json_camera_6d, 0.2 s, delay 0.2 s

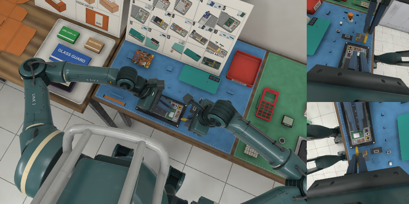R 132 66 900, -28 16 95, 39 -88 27, 7. L 57 21 933, 68 48 55, -40 88 -26, 7. Base. Camera 949, -1 -29 -96
{"right": {"position": [0.132, 0.066, 0.900], "rotation": [-0.875, -0.449, -0.183, 0.394, -0.879, 0.269], "gripper": 0.007}, "left": {"position": [0.057, 0.021, 0.933], "rotation": [0.611, 0.041, -0.791, -0.401, 0.877, -0.264], "gripper": 0.007}, "base": [0.000, 0.000, 0.000]}

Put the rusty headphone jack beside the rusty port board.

{"right": {"position": [0.119, 0.048, 0.900], "rotation": [-0.915, -0.403, 0.027, 0.395, -0.879, 0.267], "gripper": 0.000}, "left": {"position": [0.013, -0.059, 0.957], "rotation": [0.731, 0.129, -0.670, -0.394, 0.881, -0.260], "gripper": 0.007}, "base": [0.000, 0.000, 0.000]}
